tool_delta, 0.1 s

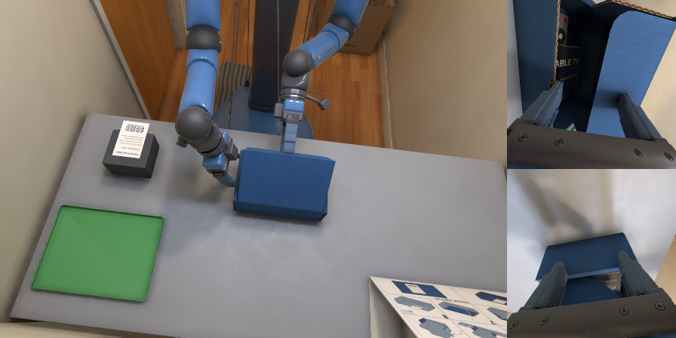R -20 807 364, 36 93 -4, 12 0 99, 75. L 124 759 404, -10 46 -88, -5 -89 -46, 81. Base. Camera 896, 4 91 41, 100 -5 0

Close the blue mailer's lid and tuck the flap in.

R503501509499502500501 L500470496521499500499 B500500500
